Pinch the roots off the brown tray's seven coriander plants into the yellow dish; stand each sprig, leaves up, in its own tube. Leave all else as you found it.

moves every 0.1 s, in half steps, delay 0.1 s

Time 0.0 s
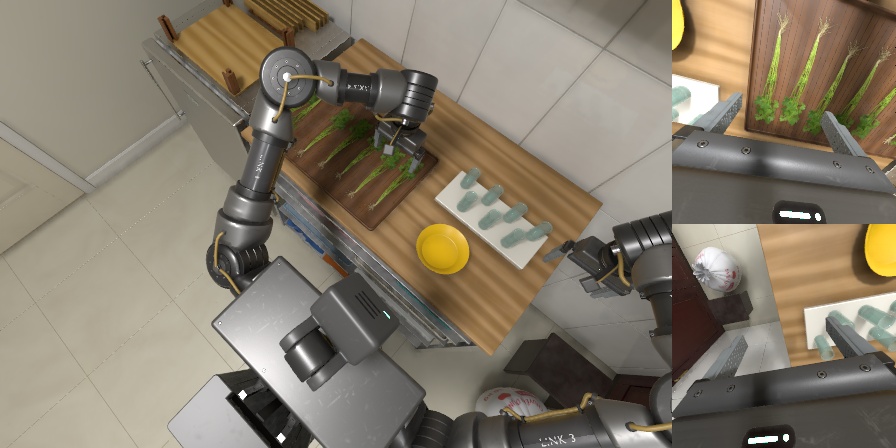C568 R639688296500600500426500567110e617613237 L545697380500600500426500567110e483619371

hold
B500500502
B500500507
B500500514
B500500521
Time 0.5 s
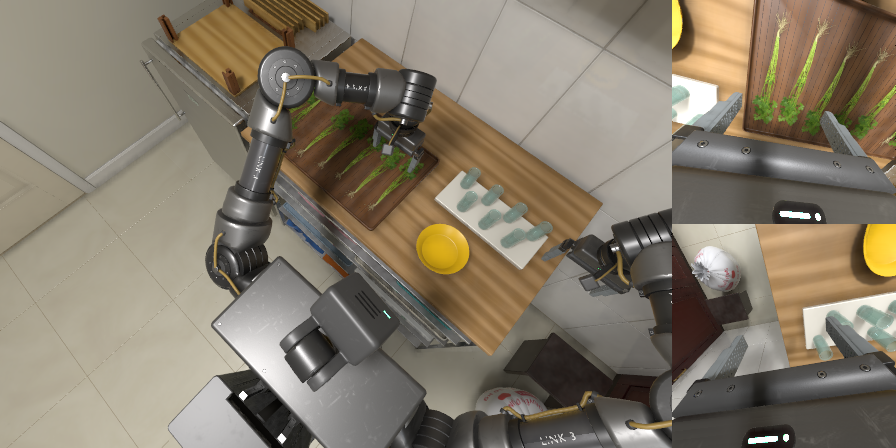C568 R638688298500600500425500566110e617613238 L544697380500600500425500566110e482619371

L497500501 B500500528
L497500501 B500500534
R499500502 B500500541
L497500501 B500500547
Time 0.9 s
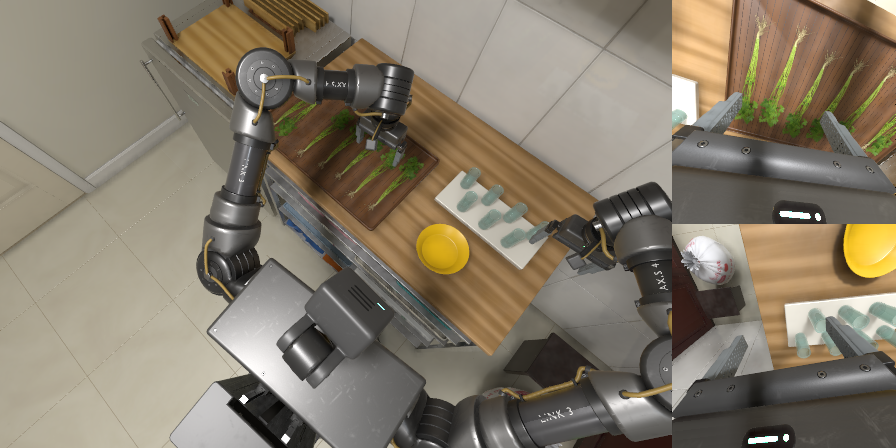C568 R633688311500600500420500559110e617613247 L531697385500600500420500560110e473619370

R497498503 B500500553
B500500558
B500500563
L498500499 B500500568
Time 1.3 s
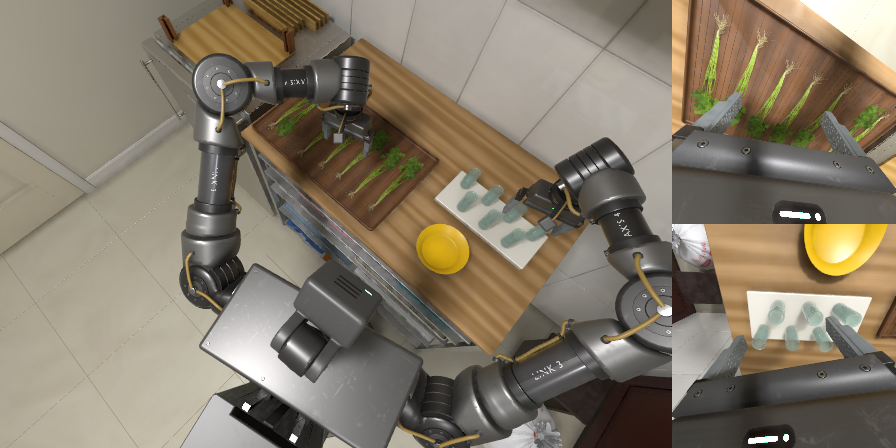C568 R620688333500600500411500546110e615613267 L509697390500600500411500546110e454619366

B500500572
B500500576
L498498499 B500500580
R498500499 B500500583
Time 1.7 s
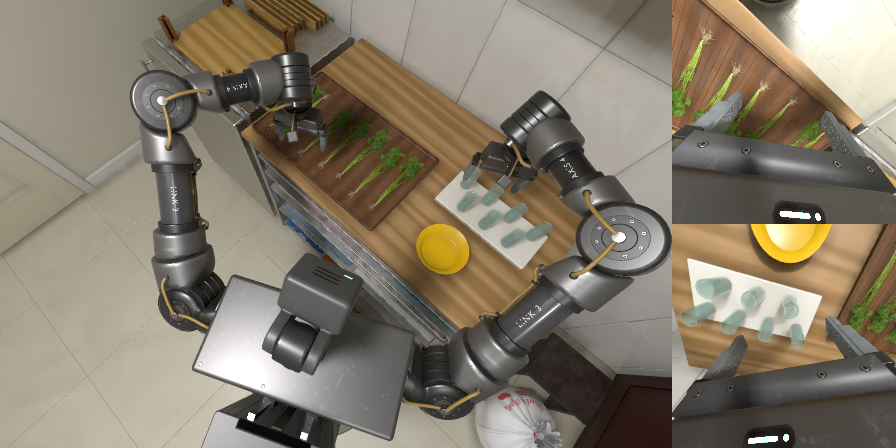C568 R599688359500600500403500526110e608613292 L477697391500600500404500526110e430619356

B500500584
B500500585
B500500588
B500500588
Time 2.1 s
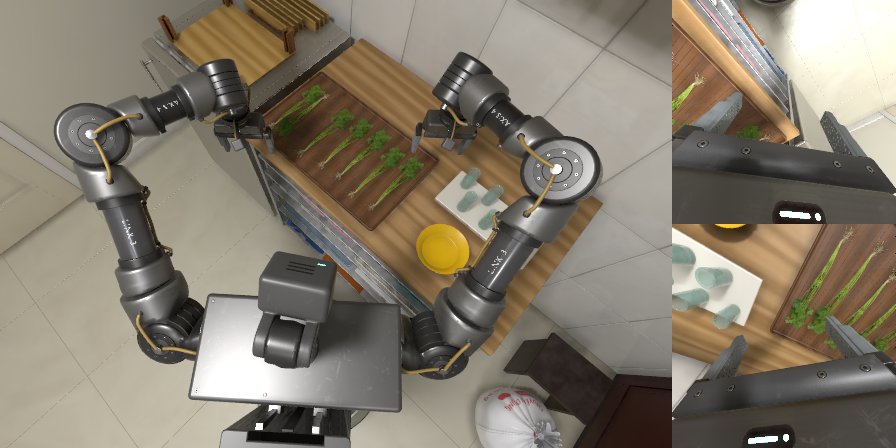C568 R567688382500600500400500502110e592613320 L442697383500600500400500502110e404619338

B500500589
B500500587
B500500588
B500500586
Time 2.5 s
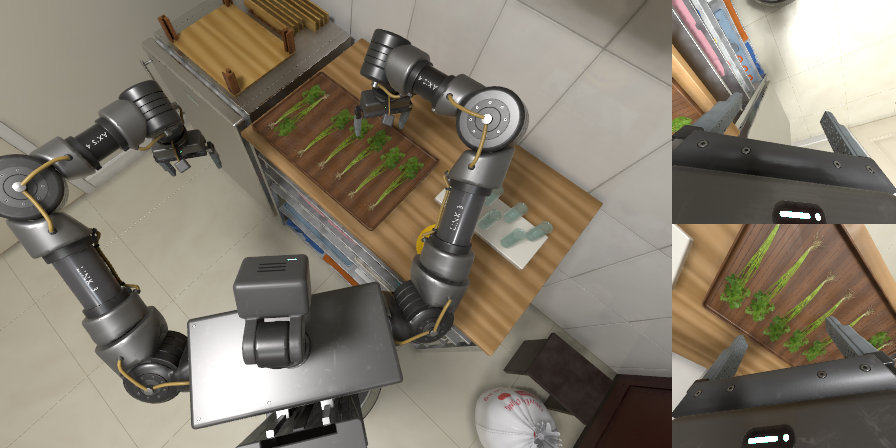C568 R529688397500600500403500476110e570613344 L408697367500600500403500476110e383619314

B500500584
B500500581
B500500577
B500500574
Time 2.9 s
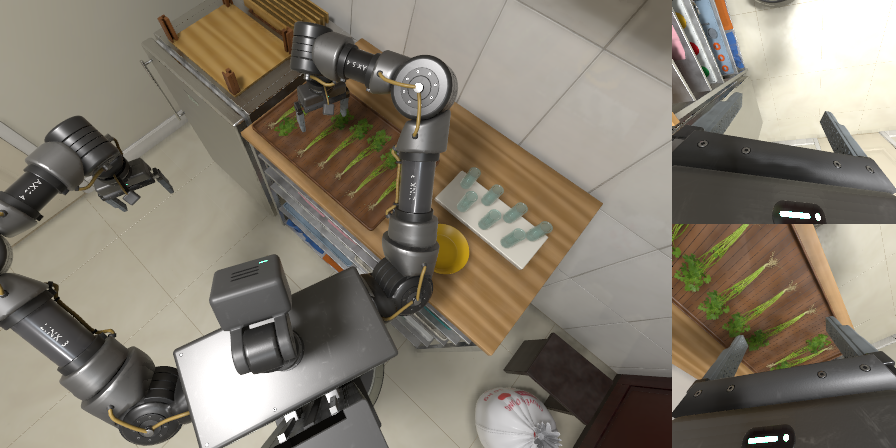C568 R491688402500600500411500454110e543613360 L381697343500600500411500454110e369619286

B500500568
B500500565
B500500559
R502500501 L502500501 B500500555
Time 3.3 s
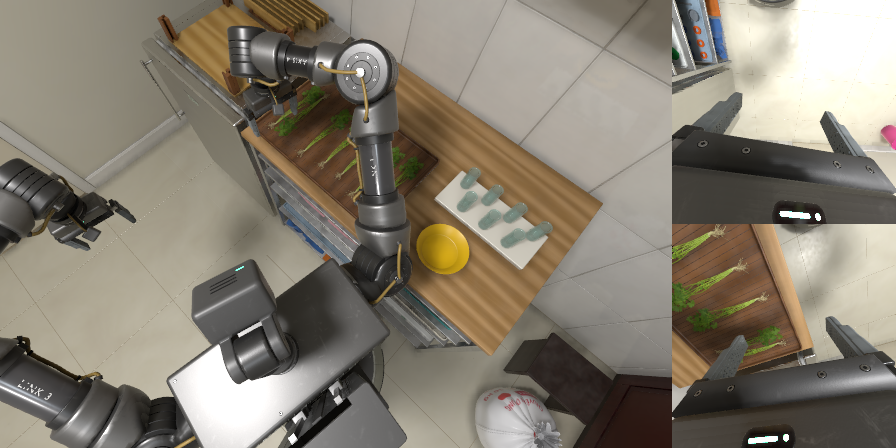C568 R460688400500600500422500437110e519613369 L364697320500600500422500437110e363619261

B500500549
B500500543
R502500501 B500500537
B500500530
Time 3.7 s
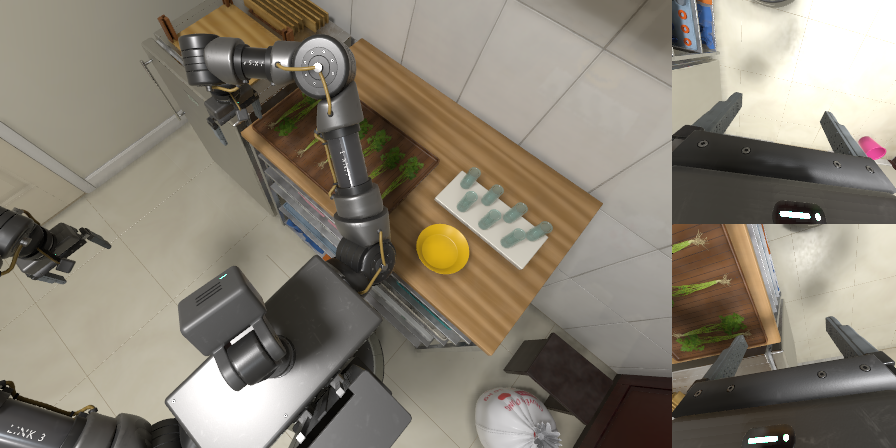C568 R439688394500600500432500427110e500613372 L354697302500600500431500427110e362619242

L501500503 B500500522
R504500501 B500500515
L503500503 B500500509
B503500503
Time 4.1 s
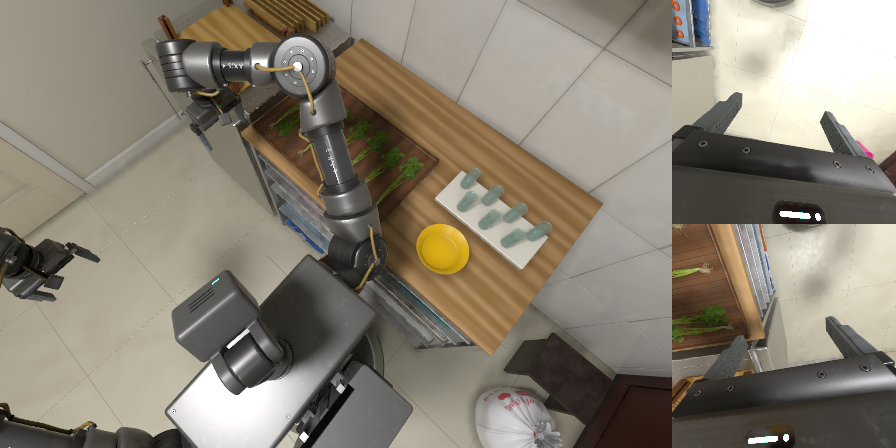C568 R431688391500600500436500423110e491613372 L351697294500600500436500423110e363619234

B513500500
B527500499
B542500500
B553500500
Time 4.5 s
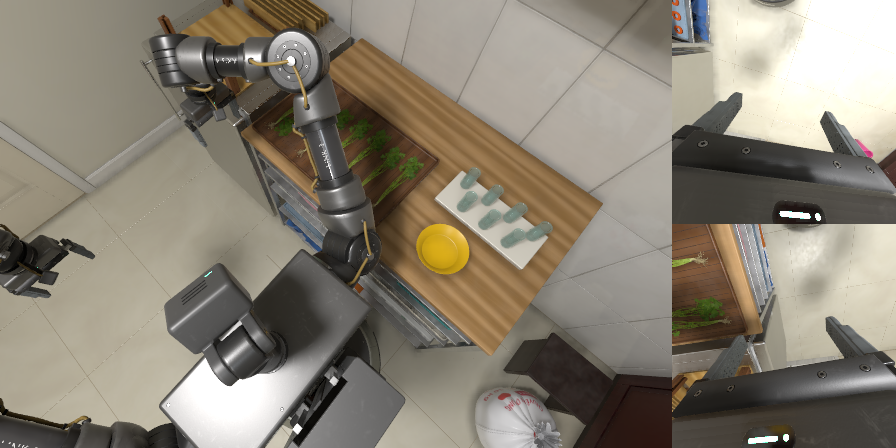C568 R426687395500600500436500423110e487613376 L347696298499600500436500423110e359619236

R494504504 L494504504 B560500500
B561500500
B557500500
B550500500
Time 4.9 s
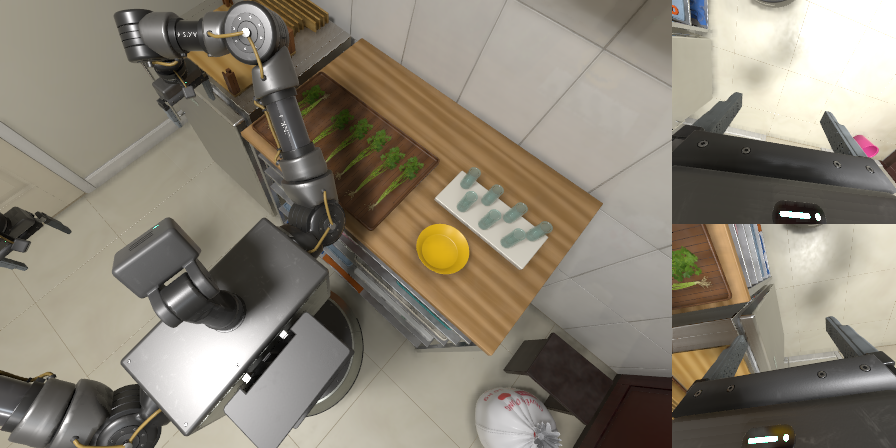C568 R405688412500600500436500423110e468613391 L326697315500600500436500423110e341619251

B540500500
B526500501
B511500500
B502500497
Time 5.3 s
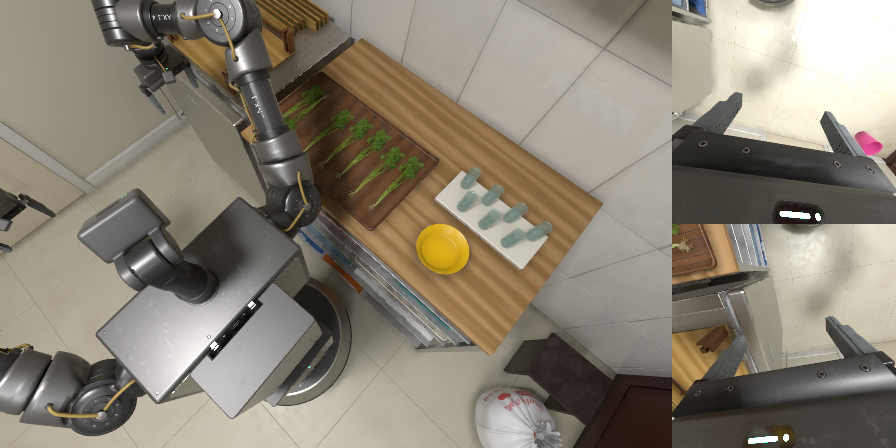C568 R393689421501600500437500423110e455613402 L314697324500600499436500423110e328619262

B498500491
B499500485
B500500479
R500504504 B501500473
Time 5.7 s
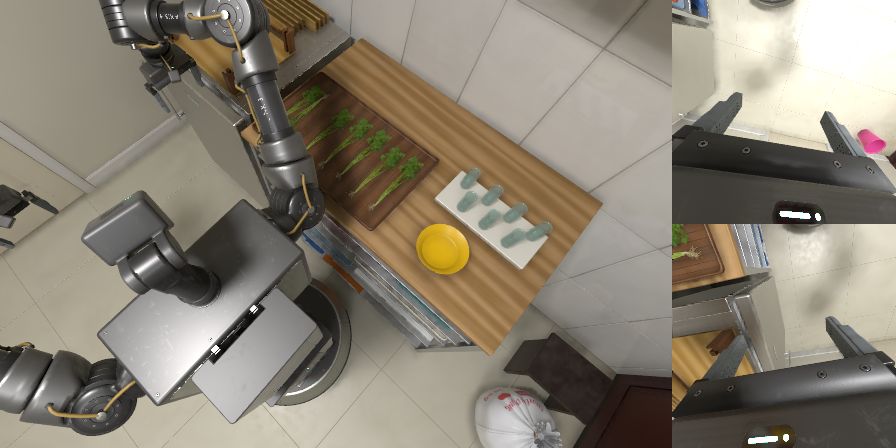C568 R399688422500600500434500425110e458613402 L317697327500600500434500425110e327619265

L499500502 B500500467
B500500461
L504498500 B500500456
R502498501 B500500452
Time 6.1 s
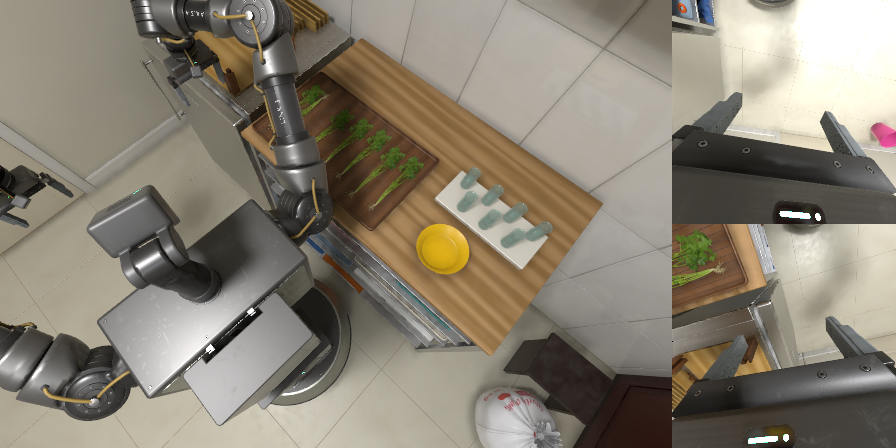C568 R414688427500600500427500432110e470613401 L323697341500600500427500432110e327619277

B500500447
L499500502 B500500442
R503500499 B500500437
B500500433
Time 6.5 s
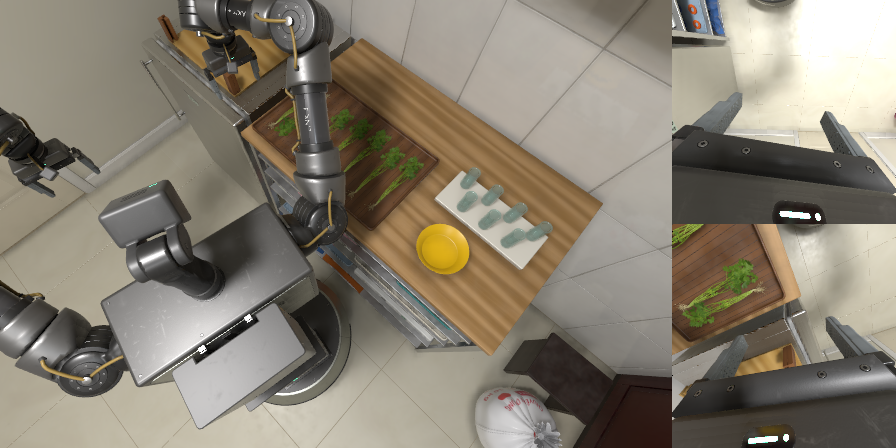C568 R439688431500600500417500444110e489613397 L335697361500600500417500444110e329619296

B500500429
L502500501 B500500425
B500500423
B500500419
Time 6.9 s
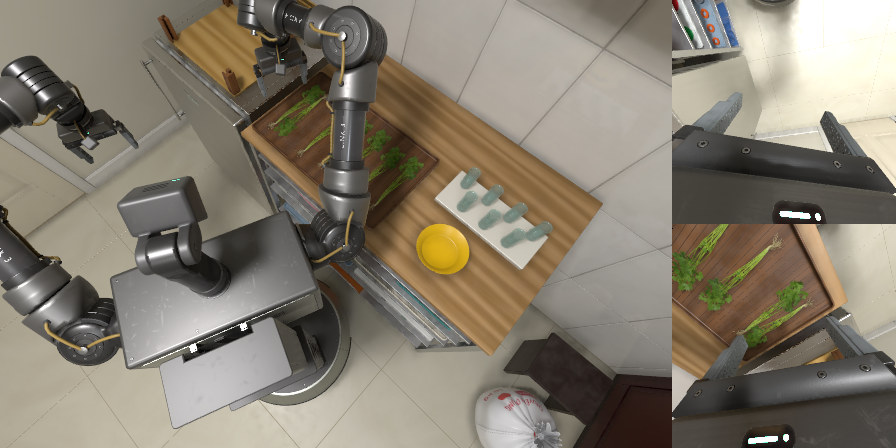C568 R472688431500600500407500462110e513613387 L356697384500600500407500463110e336619321

B500500417
B500500415
B500500414
R501498498 B500500411
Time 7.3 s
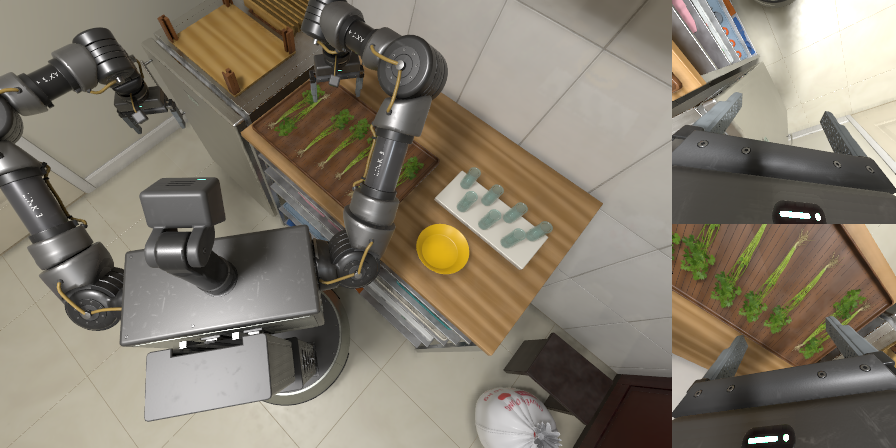C568 R510688422500600500401500486110e539613370 L386697404500600500401500486110e351619348

B500500412
B500500411
B500500411
B500500411
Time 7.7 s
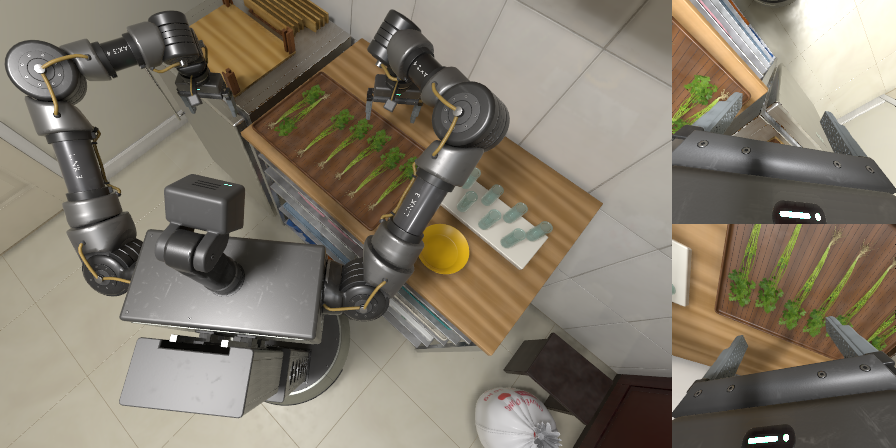C568 R546688402500600500401500512110e560613344 L422697417500600500401500512110e373619372

B500500411
B500500414
B500500414
B500500417
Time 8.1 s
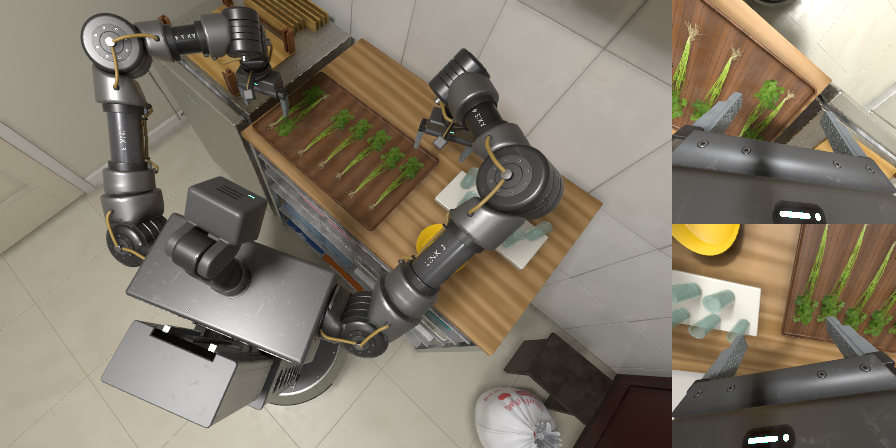C568 R576688374500600500407500537110e575613315 L459697421500600500407500537110e401619389

B500500418
B500500420
B500500424
R500500500 B500500429
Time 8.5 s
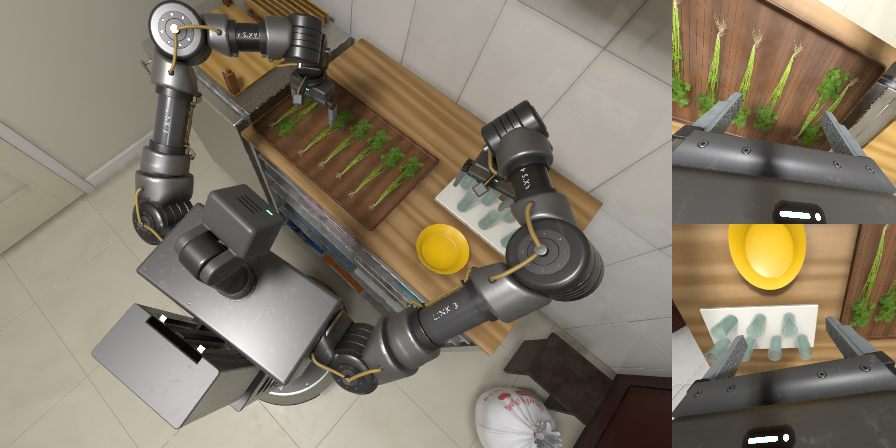C568 R596688343500600500418500558110e581613285 L493697415500600500418500558110e430619398

B500500433
B500500436
B500500441
B500500445
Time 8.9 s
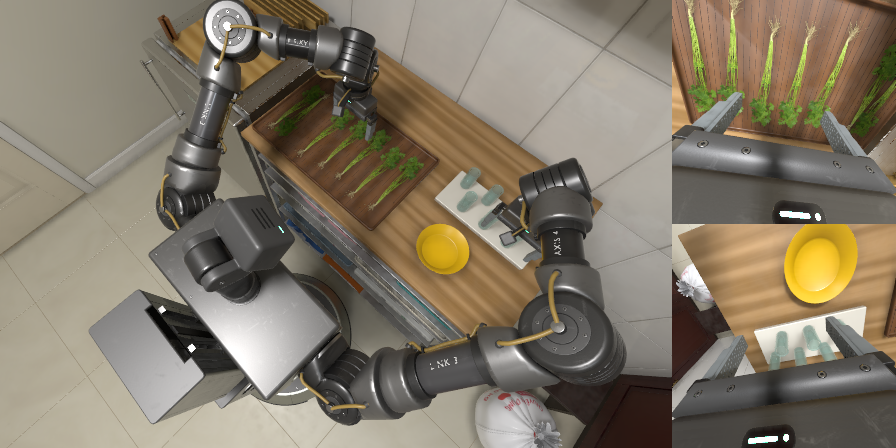C568 R606688314500600500431500572110e581613259 L520697405500600500431500572110e455619400

L497500501 B500500450
R497498501 B500500455
B500500461
R499500504 B500500465
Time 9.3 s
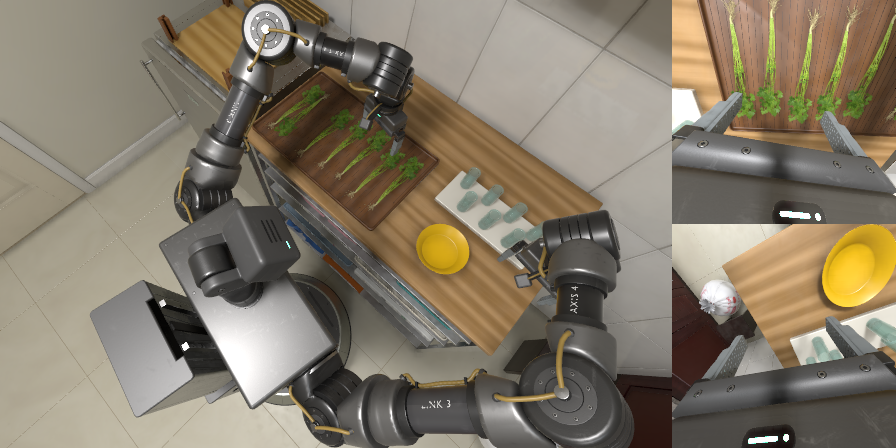C568 R611688292500600500442500581110e577613240 L537697394500600500442500581110e473619399

R499500502 B500500472
B500500478
R499498502 L497498501 B500500484
R499500504 L497498503 B500500489
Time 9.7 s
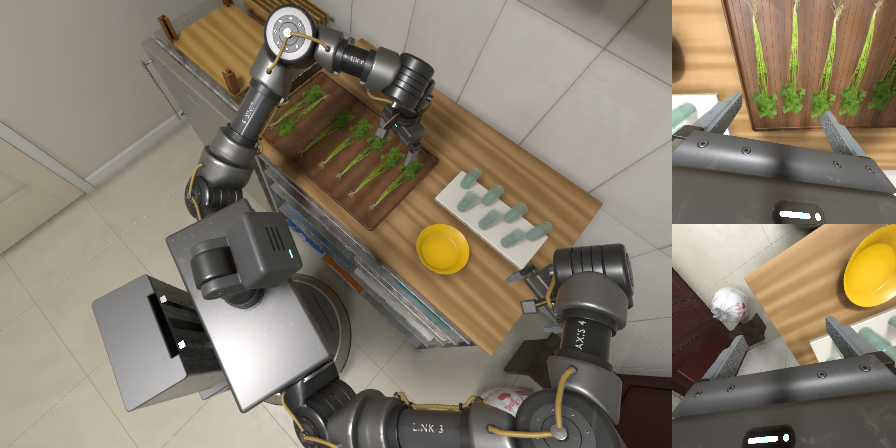C568 R612688280500600500448500586110e574613230 L547697387500600500449500586110e484619397

hold
R499500502
hold
hold
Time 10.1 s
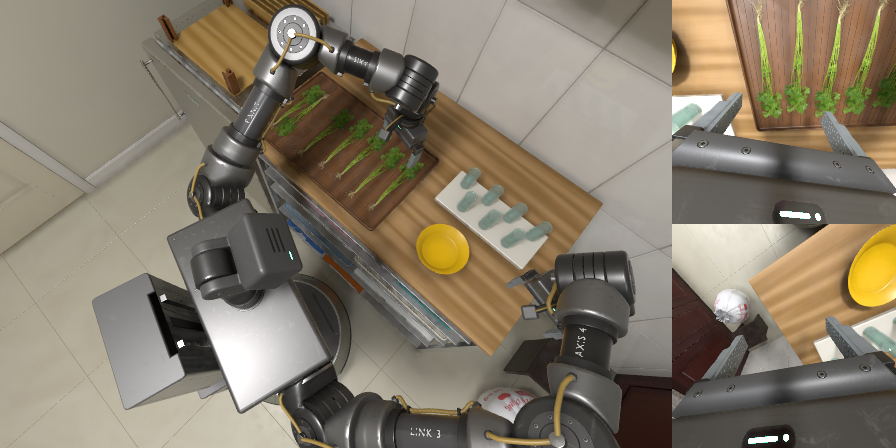C568 R611688278500600500450500586110e573613228 L548697386500600500450500586110e486619396

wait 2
R500494500 L500494500
R500482500e500484500 L500482500e500484500
R500468500e500468500 L500468500e500468500
R498456499e500456500 L500456500e500456500
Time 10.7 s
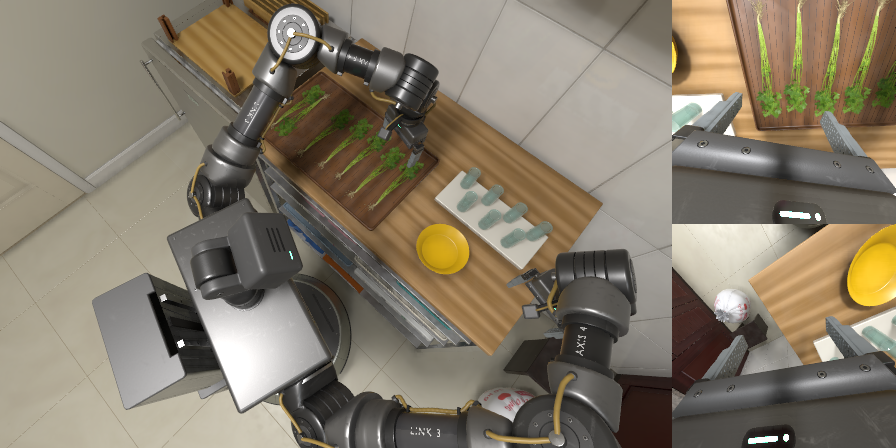C568 R612687278500600500449500586110e573612228 L548695386500600500450500586110e486618396

R498448499e497452501 L498448499e499452497
R500446500e497452503 L498446499e499450497
R500450500e499454502 L500450500e499452497
R500456500e500456500 L500454500e500456500
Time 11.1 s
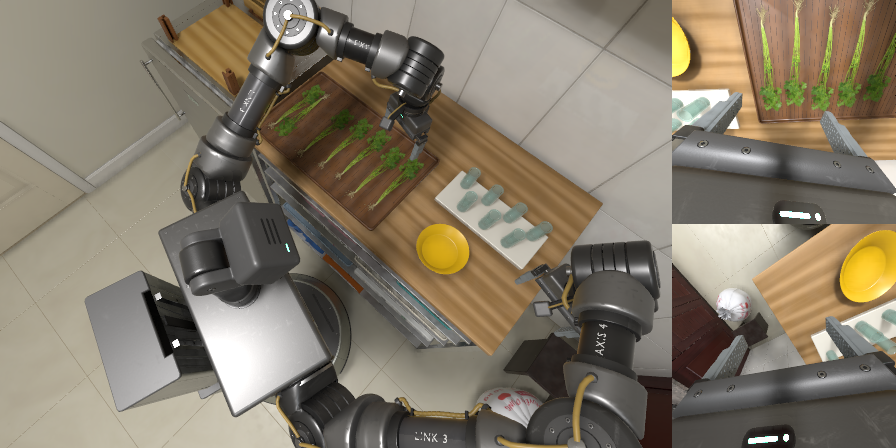C568 R611677278500600500450500586110e572603229 L548686386500600500450500586110e486608396

R500456500e500456500 L500456500e500456500
R500458500e500456500 L500458500e500456500
R498456499e500456500 L500458500e500456500
R498456499e500456500 L500456500e500456500
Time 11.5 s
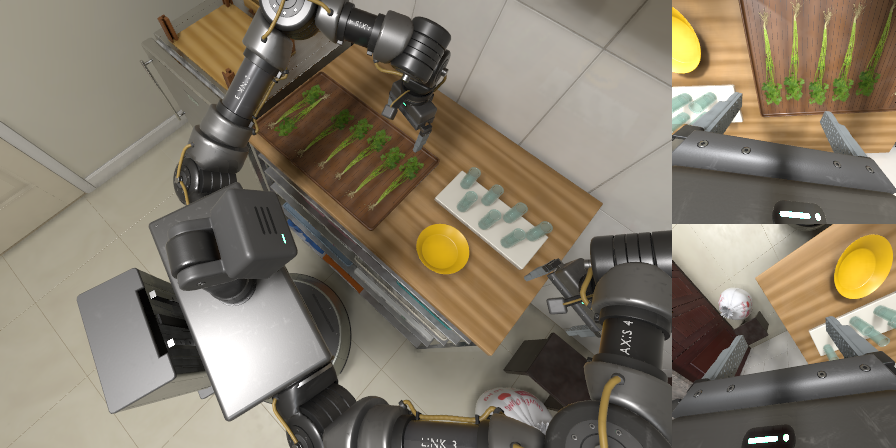C568 R612669278500600500450500586110e572594229 L548678386500600500450500586110e486599395

R500456500e500456500 L500456500e500456500
R500458500e502458501 L500456500e500458500
R500458500e502458501 L500456500e500458500
R500458500e501458498 L500458500e500458500
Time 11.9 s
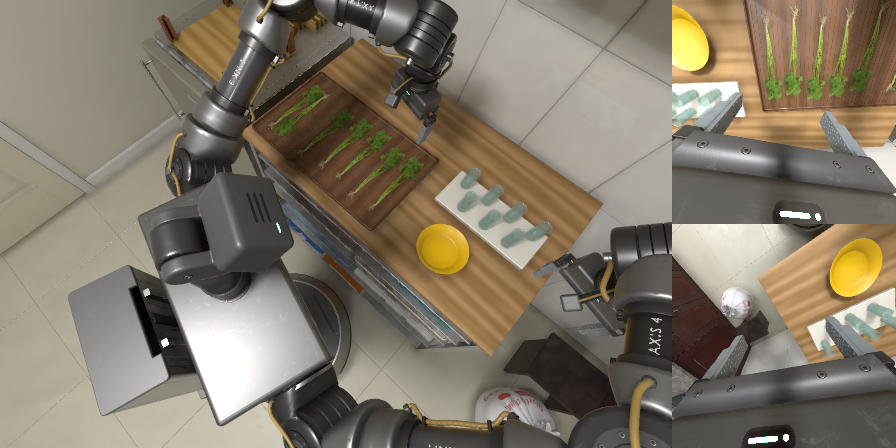C568 R611659278500600500450500586110e572585229 L548668386500600500450500586110e486591395

R500458500e500456500 L498458499e500456500
R500458500e503456499 L498460499e501458503
R498466499e505460498 L500468500e502462505
R500480500e505474498 L500480500e502474505
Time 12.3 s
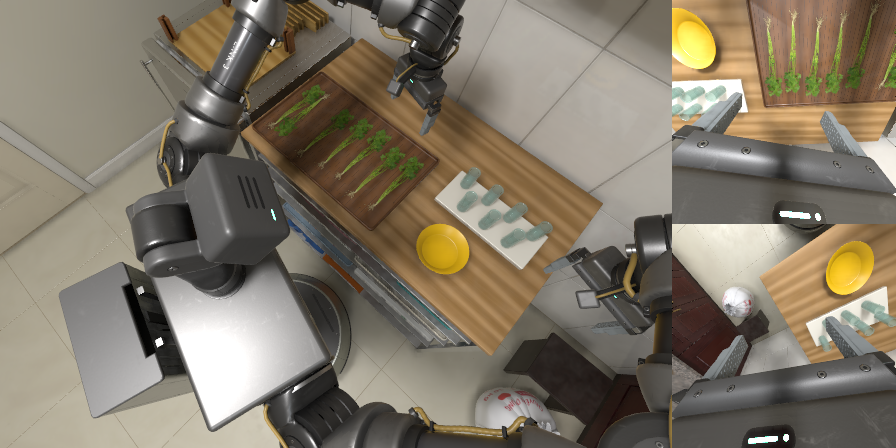C568 R611651278500600500449500586110e572576228 L548659386500600500450500586110e486582396

hold
hold
hold
hold
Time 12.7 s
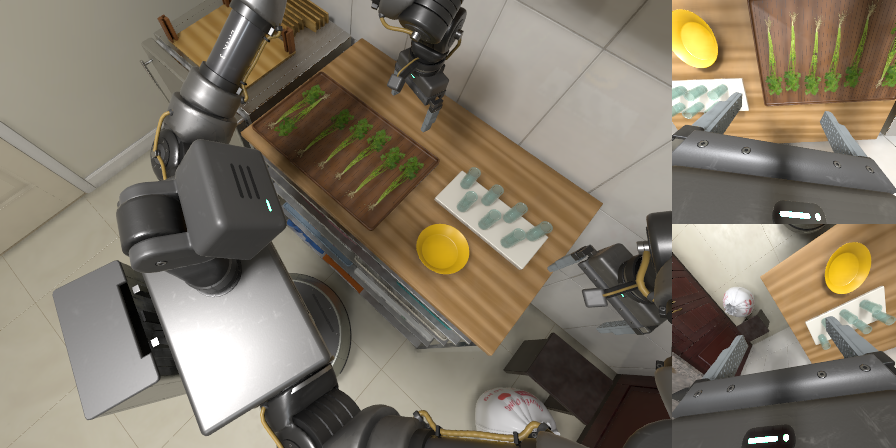C568 R612649278500600500450500586110e573573228 L548657386500600500450500586110e486579396

hold
R498498499 L486510510501500498460
L473522522501498496460
L456536537502498494460
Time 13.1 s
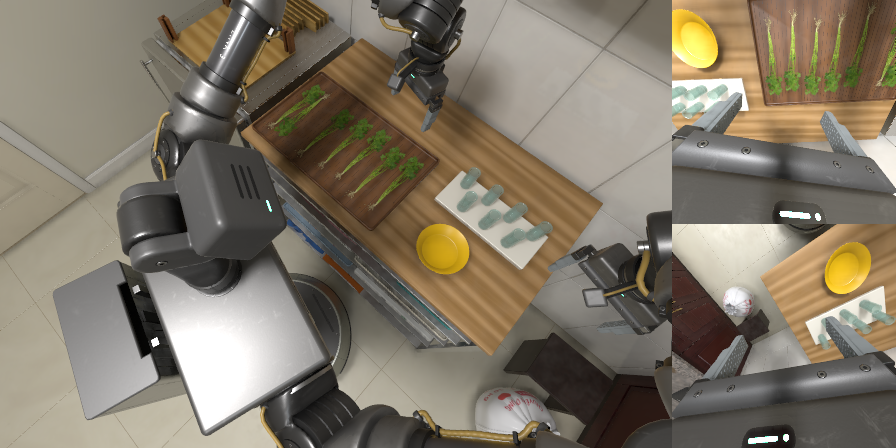C568 R612648278500600500450500586110e573573228 L547658387500600500450500586109e486579397

L445544546503496493460
L432554556505496493460
L425560559505494491468e422532565
L421564562505494491500
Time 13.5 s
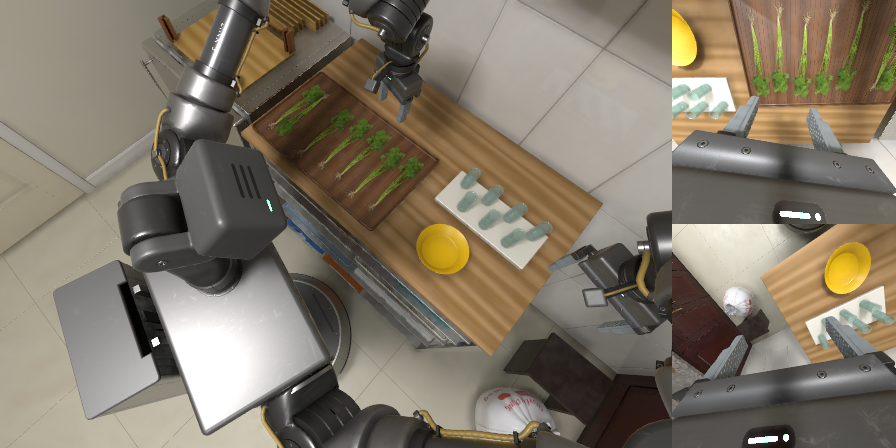C568 R611648278500600500450500586110e573573228 L537666395505600503448500585060e475584409

L420564560506494489500
L419564562508494490500
L421564562508492490500
L421566562507492492500e411554544
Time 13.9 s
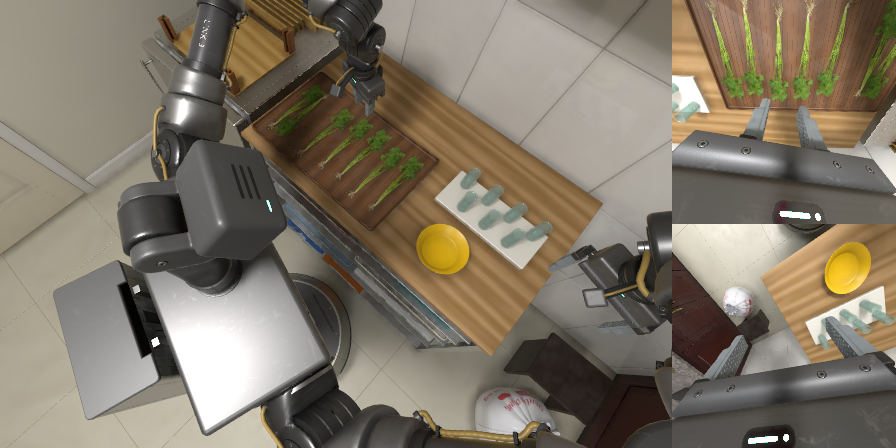C568 R611648278500600500450500586110e573573228 L521679407511599507444500583038e458593421

L422566561505492491500e408556536
L420566560507492492500e401570536
L420566560508490490500e399586531
L422564561508490490500e396582521
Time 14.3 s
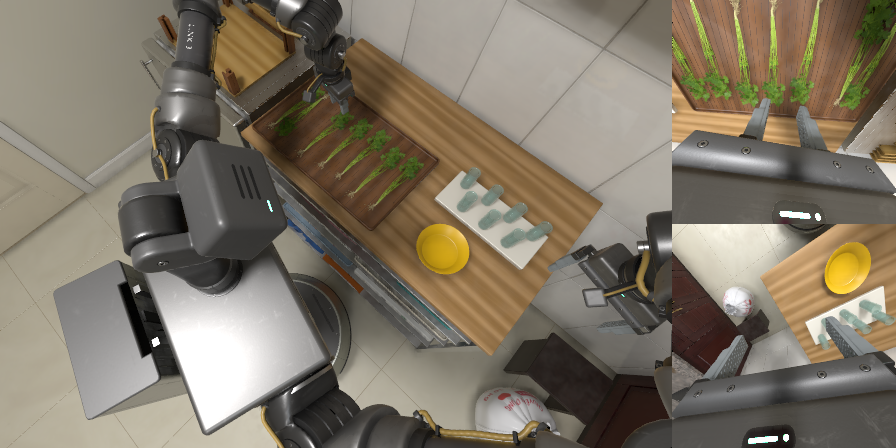C568 R612648278500600500450500586110e573573228 L506692419517598512440500580038e439605429

L425562559508490490500e396580510
L431556553507490492500e406574501
L436552547507490492500e413568493
L447546540507492494500e422560490
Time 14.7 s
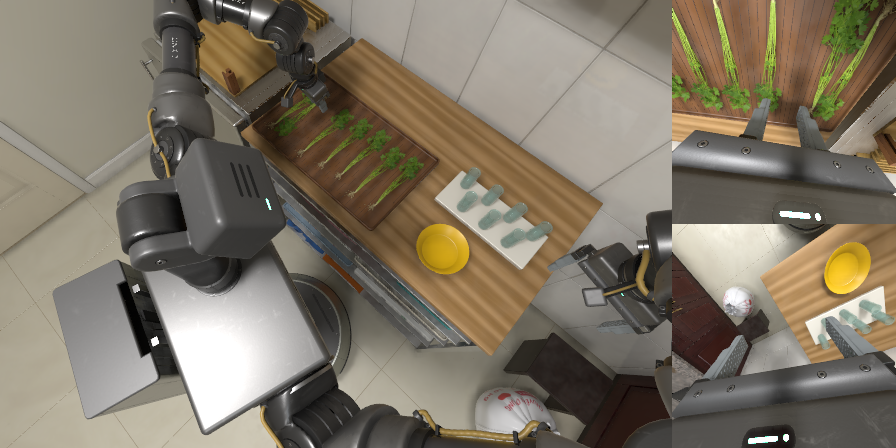C568 R611648278500600500450500586110e573573228 L492703429522596518435501576038e419621431

L453538534507494494500
L462532528506494496500
L470524523504494495500
L479518518503496497500
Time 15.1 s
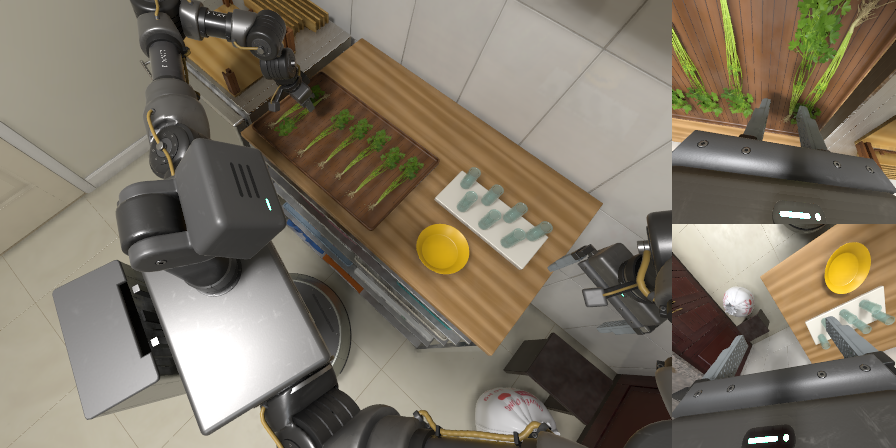C568 R611648278500600500450500586110e573573228 L481713438525594523431500572038e406631429

L485512512
L492506505
hold
L500500500
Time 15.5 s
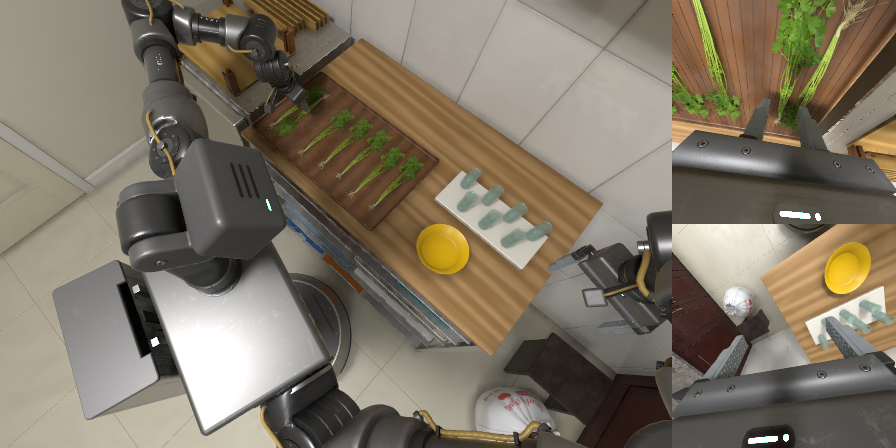C568 R611648278500600500450500586110e573573228 L477716440526593525430500571038e401634427

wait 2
L504516500500494500497
L507534498500492500496
L506544500500494500500e519510507
L503542499500498500497e509512503
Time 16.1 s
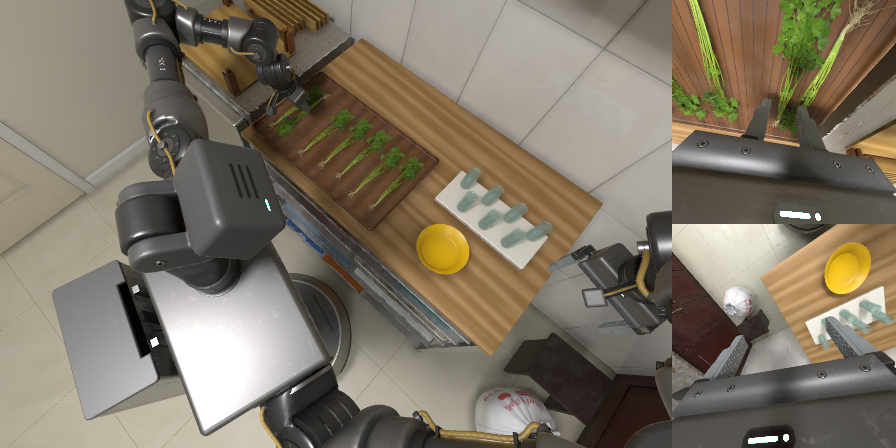C568 R611648278500600500450500586110e573573228 L478719440525593526427500569034e403634428

L500534500e506512502
L500524500
L500514500
hold
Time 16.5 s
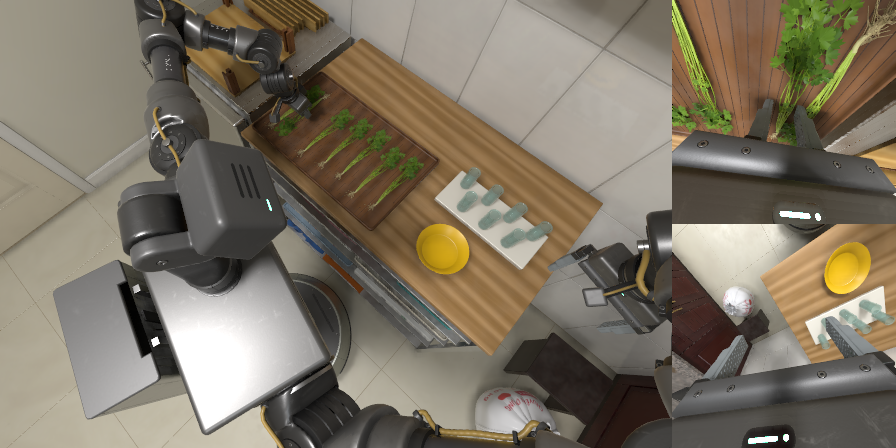C568 R611648278500600500450500586110e573573228 L478726441525593526427500568031e405636429

hold
L498498499500500500497
L498498499500500500496
hold
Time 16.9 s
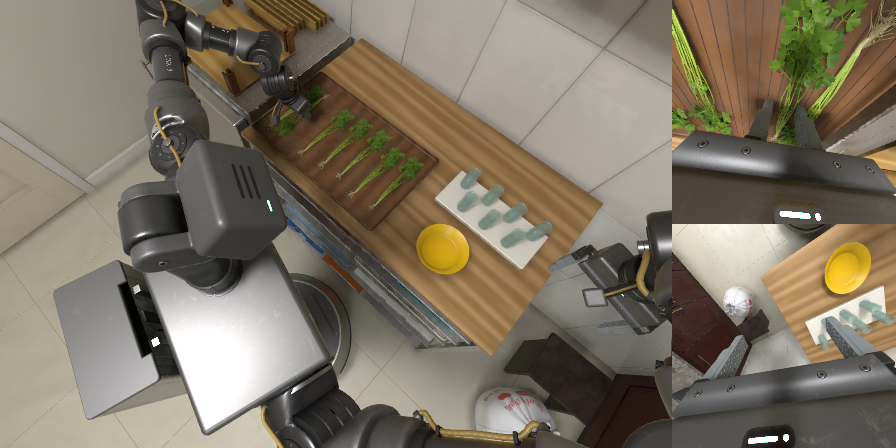C568 R611648278500600500450500586110e573573228 L478727440525593526427500568029e405636429

L501500498500500500497
hold
L500500500500500500497
L500500500
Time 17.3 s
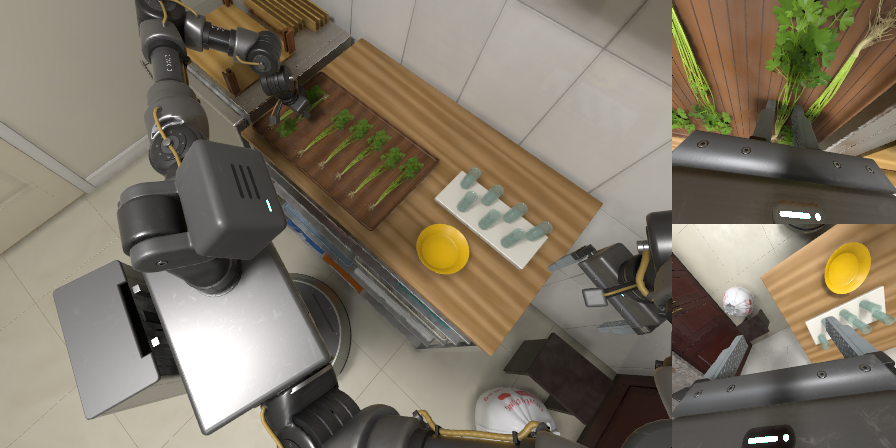C568 R611648278500600500450500586110e573573228 L478727440525593526427500568024e405636429

hold
L500500500500500500497
hold
hold
